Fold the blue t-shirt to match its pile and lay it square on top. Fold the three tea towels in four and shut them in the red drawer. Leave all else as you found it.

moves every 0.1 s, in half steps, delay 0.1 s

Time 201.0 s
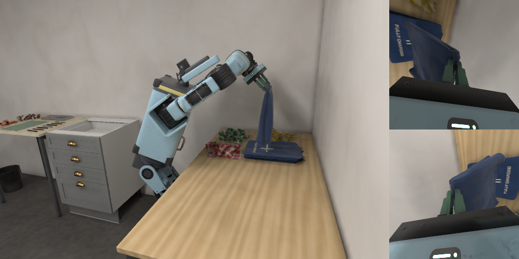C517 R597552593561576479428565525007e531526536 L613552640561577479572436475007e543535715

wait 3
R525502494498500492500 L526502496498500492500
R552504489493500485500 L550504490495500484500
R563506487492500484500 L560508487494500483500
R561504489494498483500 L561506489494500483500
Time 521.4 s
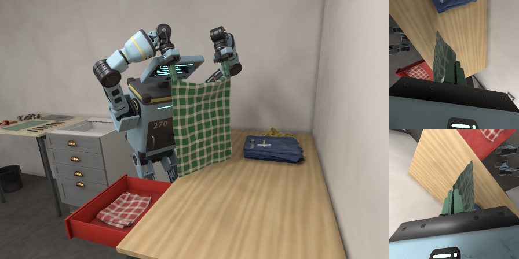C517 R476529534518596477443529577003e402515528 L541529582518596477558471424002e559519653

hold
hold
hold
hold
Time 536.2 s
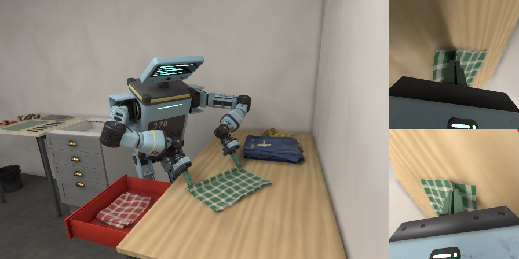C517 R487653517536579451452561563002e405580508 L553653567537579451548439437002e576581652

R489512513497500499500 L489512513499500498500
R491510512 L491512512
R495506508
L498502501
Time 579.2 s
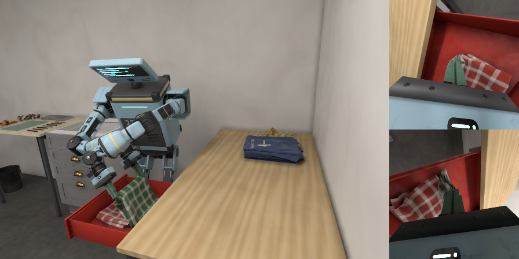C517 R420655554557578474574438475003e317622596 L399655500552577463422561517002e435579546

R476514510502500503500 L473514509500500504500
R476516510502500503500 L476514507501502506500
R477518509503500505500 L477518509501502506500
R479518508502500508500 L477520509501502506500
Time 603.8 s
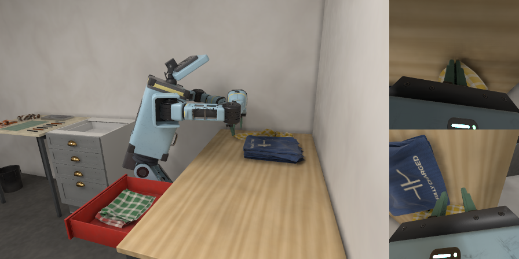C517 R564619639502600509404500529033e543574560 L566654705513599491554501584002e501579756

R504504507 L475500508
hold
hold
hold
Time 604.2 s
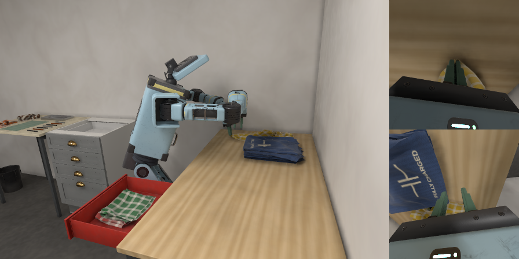C517 R565619641502600509403500525033e544575562 L562655707512599492555500583002e498579760

L500500500500502500500
hold
R503498505500496500500 L492498502503500498500
R506498513500490500500 L479494504509498495500e494484509
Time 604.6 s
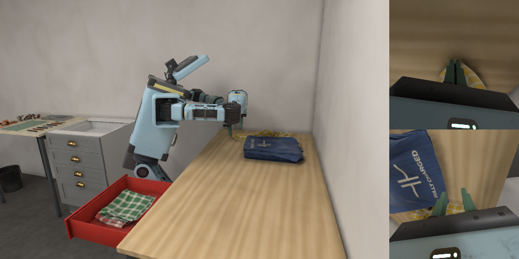C517 R565619641502600510403500524033e544574562 L561654707512599493556499583002e498579760

R506500517500486500500 L468492505512498493500
R504500518500486500500 L466492506515498493500
R505500520500486500500 L465492505513498494500
R507500519500486500500 L468492505513498494500
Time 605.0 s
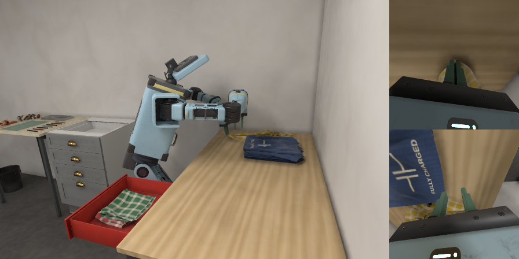C517 R567619645501600510401500514033e545574566 L554653708518598502554488583002e495575763

R509500518500486500500 L468492505513498494500
R507500519502486499500 L467492504511498495500
R508498521502486499500 L467492504510500496500
R506500522500486500500 L467492504508500498500
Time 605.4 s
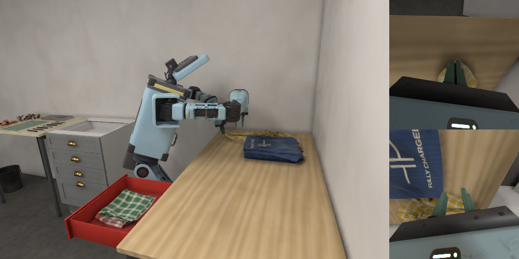C517 R568619650500599511400500503033e545574571 L547651709522597511553479582002e493574765

R506500522499486498500 L467492504508498498500
R508500521499486498500 L468492505
R509500518500486500500 L469492503504500500500e490488511
R508500521500486500500 L467492504506500499500
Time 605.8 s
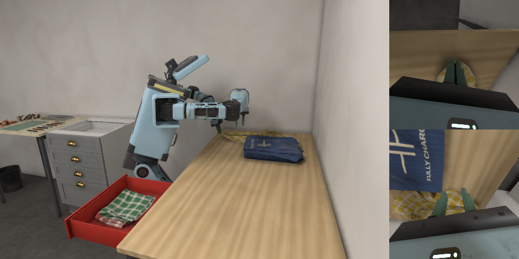C517 R570619654499599510400500492033e545574576 L539649710523596515552475582002e491573767

R508502521499486498500e501492525 L469492503
R508502521499486498500e500490526 L469492503504500500500
R511504522498486501500 L467492504504500500500
R511504522498486501500 L468492501504498500500
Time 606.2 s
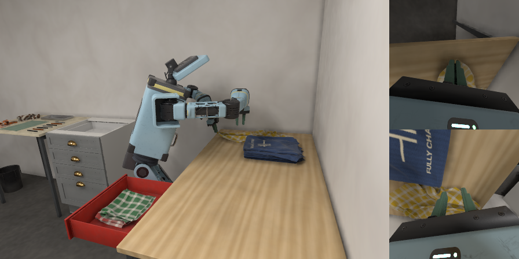C517 R572619659498600509402500481033e545573583 L532647711524595518551471581002e488572768

R511506522497488499500 L468494501
R513504520498488497500 L469490503503500501500
R513504520499486498500 L469490503
R514504522497486499500 L468492501503500501500
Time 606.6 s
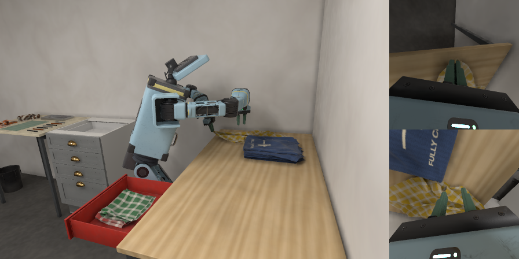C517 R574621663498600507404500472033e545573588 L526645711524595520551470581002e487571770

R514504522496486498500 L468490501
R514504522496486498500 L469490500503500501500
R509504515 L477494500
R504502507500496500500
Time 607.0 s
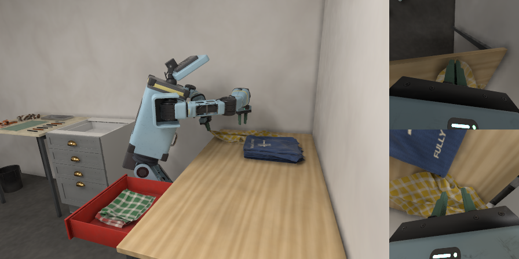C517 R577622668498600504407500462033e543572597 L519643712524595522551468580002e484571771

hold
hold
hold
hold
R499510503499486498491
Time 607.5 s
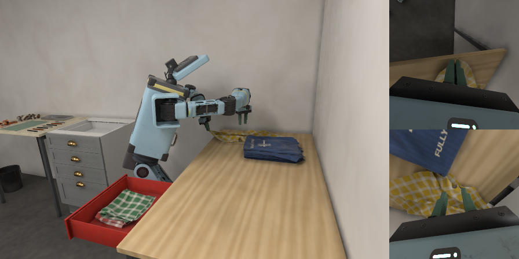C517 R578622668498600505408500461033e543572597 L519643712524595522551468580002e484571771

R501522506496470498500
R501526506496464498491
R503526505496466498500
R503526505498468497496 L500498500
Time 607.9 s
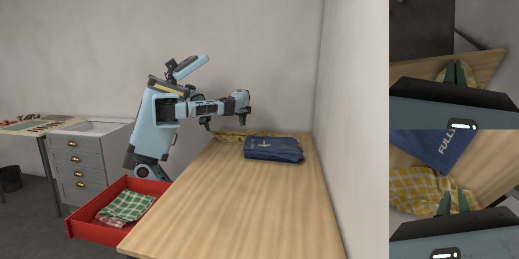C517 R578626669498600502418500443016e542574600 L519643712524595522551468580002e484571771

R501524506499470498500
R500524504499474498500
R502524503498478497500
R503524501499482498500
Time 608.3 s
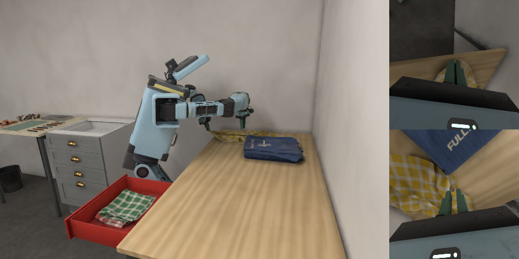C517 R578632670500600501433500426012e542577602 L519643712524595522551468580002e484571771

R501524502499488498500
R501524502499494498500
R500524500500496500500e500504500
R500524500
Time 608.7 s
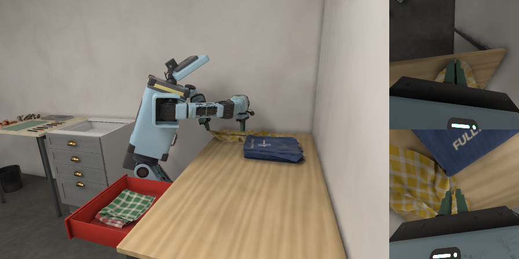C517 R578636671501600500439501421012e541579603 L519643712524595522551468580002e484571771

R500524500
R500524500
R500524500
R500522500
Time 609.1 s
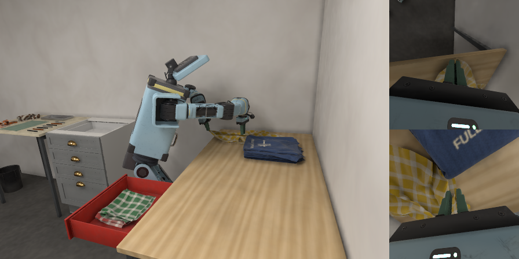C517 R578643671500600500439500421012e541582603 L519643712524595522551468580002e484571771

R500524500
R502524499
R502524499
R502522499
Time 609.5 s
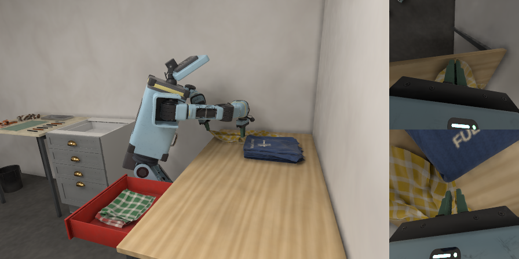C517 R579648670500600500439500421012e540584604 L519643712524595522551468580002e484571771

R500522500
hold
R500504500
hold
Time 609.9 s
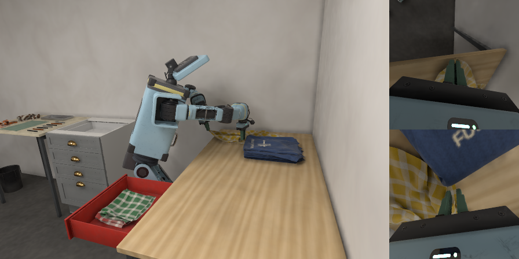C517 R579651670500600500439500421012e540586604 L519643712524595522551468580002e484571771

hold
R500508500
R500518500
R500522500
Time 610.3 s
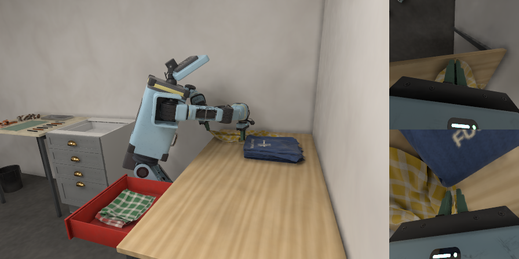C517 R579653670500600500439500421012e540586604 L519643712524595522551468580002e484571771

R502520499
R502520499498500501500
R500520500
R498512501
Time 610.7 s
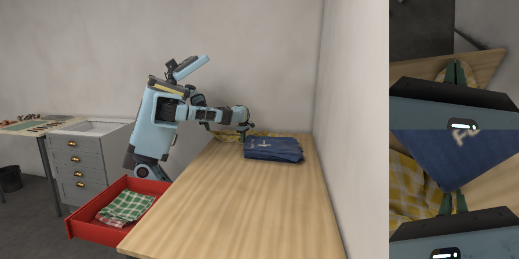C517 R579657670500600500439500421012e539589606 L519643712524595522551468580002e484571771

hold
hold
hold
R505500504500500500520
R507502507
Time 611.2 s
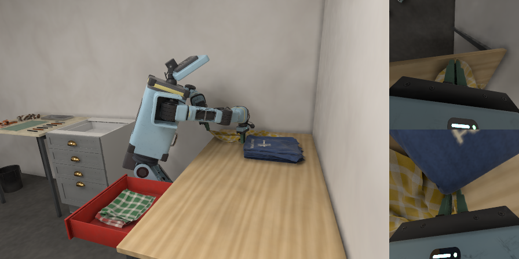C517 R579658670500600500439500421012e538590606 L519643712524595522551468580002e484571771

R506502510
R506500510502498499500
hold
R501500502500500500500
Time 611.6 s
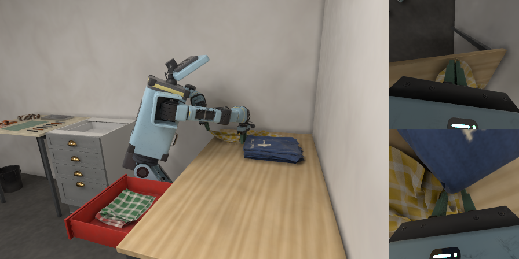C517 R580658672500600500440500420032e537589610 L519643712524595522551468580002e484571771

hold
hold
hold
R502502499
R502506499
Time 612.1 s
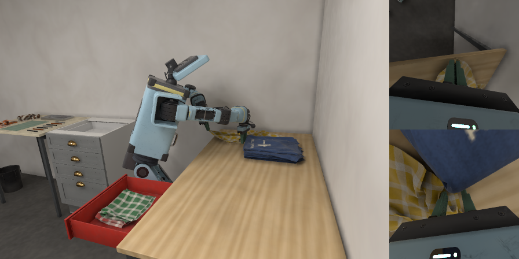C517 R580659672500600500440500420032e537590610 L519643712524595522551468580002e484571771

R500508500
R498506501
R500506500
R500506500
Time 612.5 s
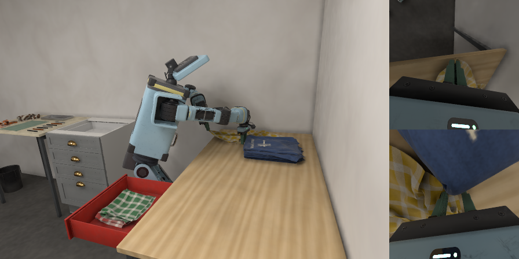C517 R580660672500600500440500420032e536590611 L519643712524595522551468580002e484571771

hold
R500504500
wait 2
R498504497500500500491
R496504493
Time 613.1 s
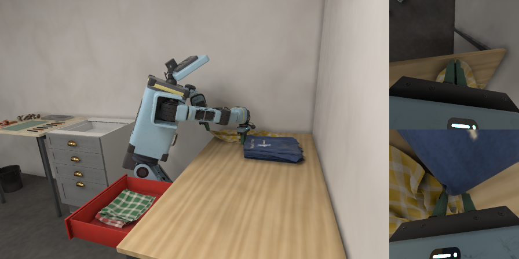C517 R580660672500600500440500420032e536590610 L519643712524595522551468580002e484571771

R495504491498500501491 L500500500
R495504491498500501491
R495504491498500501491
R495504491
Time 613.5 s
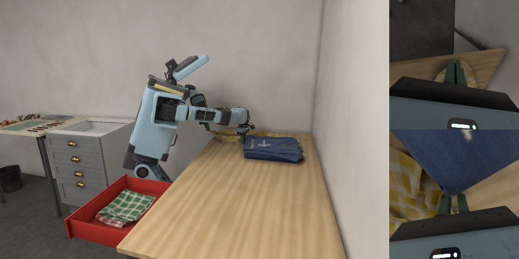C517 R579660671500600500440500420011e537591608 L518643712524595522551468580002e484571771

R496504493500500500496
R496504493
R497504495500500500497
hold
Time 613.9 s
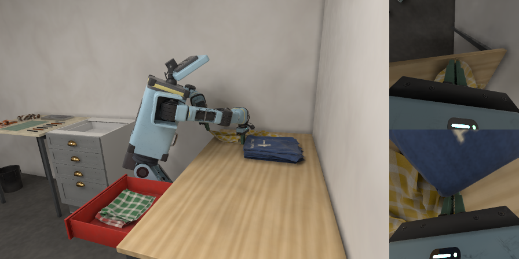C517 R579660670501600500440501420005e538591606 L518643712524595522551468580002e484571771

hold
hold
R501504497498500501497
hold
hold
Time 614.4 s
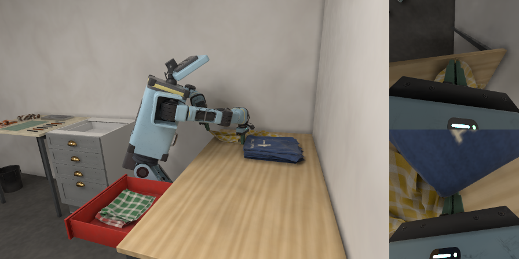C517 R578660670500600500440500420001e538591605 L518643712524595522551468580002e484571771

R494496506500502500500 L500490500498500501500e498488501
R488486515502504499500 L498482501498500504500e495482503
R485476518503504498500 L498476501498498504500
R488472519503502498500 L499474503498498504500
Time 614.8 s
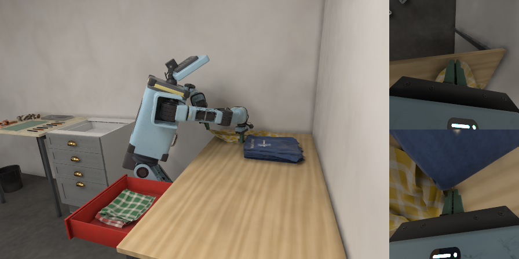C517 R577658672501600501438502421001e538590605 L518640712522595521551470580002e484569772

R487470517503502498500 L498474504498500504500
R488464519503502498500 L499470503
R492460517505500497500 L499468503499500503500
R490458518504500495500 L500466504499500505500
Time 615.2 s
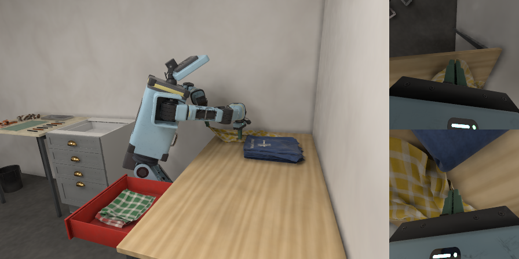C517 R574650676503600504437505422001e539587605 L518634712520596520552472581002e482566773

R492450517504500495500 L500462504499500505500
R491444520504500495500 L500460507500500507500
R492440517503500493500e504464500 L502458508501500506500
R492436517503500493500e504460500 L501456506501500506500
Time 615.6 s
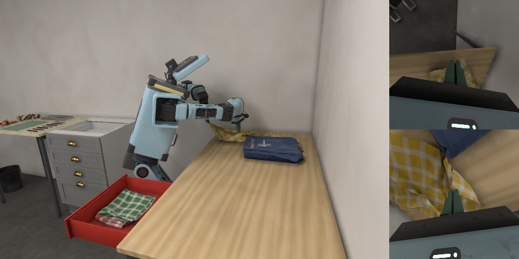C517 R572637681508599507438511422001e541580604 L518624714515597519553476581002e479561774

R493432516505500492500 L500454507500500507500
R493432516505500492500 L502454508e489474502
R495430515503498493500 L502452508500500504500e493470497
R494432513502498496500 L500450507501500506500
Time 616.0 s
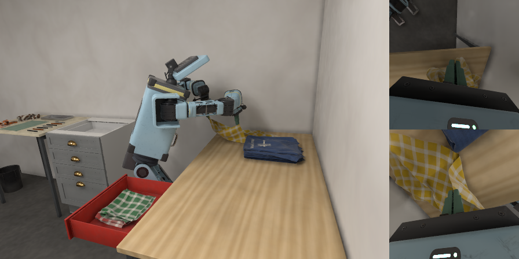C517 R571622684514599510439517423001e541572604 L519613716511597519554478581002e477555774

R496432509502500496500 L501450506
R498434504502500496500 L500450504
R498434501503500498500 L498448504
R501434497503502498500 L498446504
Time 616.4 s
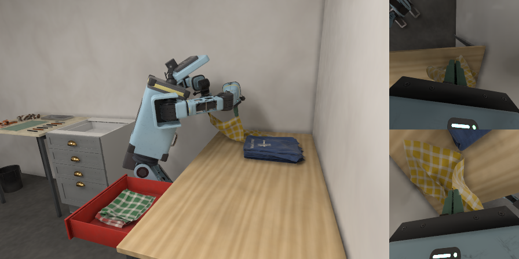C517 R570607685516598513439520423001e541565605 L519602717510598519554478581002e476551774

R500434496 L499444503500502500500
R498432492502502499500e496458493 L499442503500504500500
R499430491502502499500 L499440503500506500500
R500430488502504499500 L499438503500506500500
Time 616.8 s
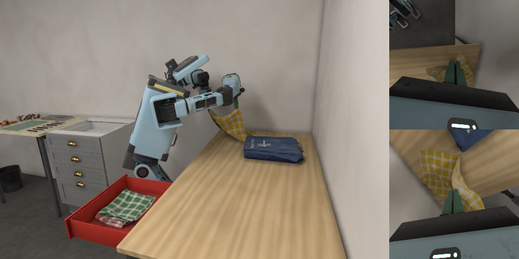C517 R570593684518597514438522424001e540559604 L519590717510598519556478580002e474547773

R497434488 L498440504500506500500e491474494
R496432486500504500500 L498438504500508500500e490470492
R498432485502506499500 L498438501500508500500
R496434486502506499500 L498440501500508500500
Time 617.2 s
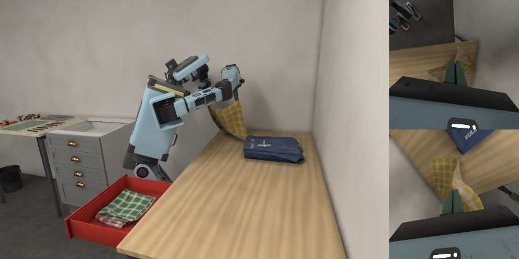C517 R570576681519597514436523427001e538548603 L518575718512598518561479576002e472540772

R497442483502506499500 L499444503500508500500
R494442483501506497500 L499446503500508500500
R496444482501506497500 L500448500502508499500
R493448481502506499500e490466487 L499450498502508499500
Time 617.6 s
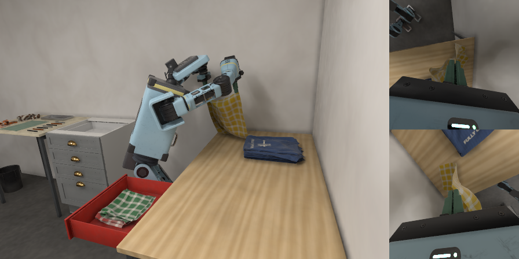C517 R569563677521597514433525430001e537542602 L518563718513598517565478572002e472536770

R491450477503508501500 L502452499500510500500e498478489
R491450473502508499500 L503452498499512498500e495476489
R490450469502510499500e489460474 L505450497501512497500e496474486
R488454465503512501500e485454464 L507452496502512496500e495472484
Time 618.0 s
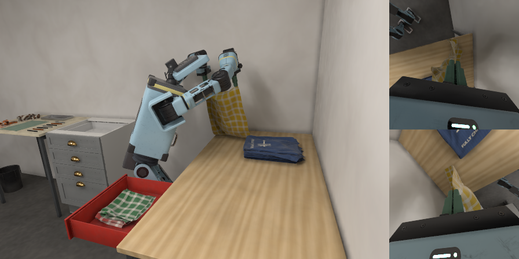C517 R567552671522596514429526435001e534534597 L519552718515597516571478567002e471531767

R486452462505512501500e486456462 L509454495502514496500e493470485
R486456462505514501500e490468464 L510456494502514496500e493472485
R487460459503514501500 L510460494502514496500e495474484
R487464459503514501500e490476464 L511462495501514497500e496478486
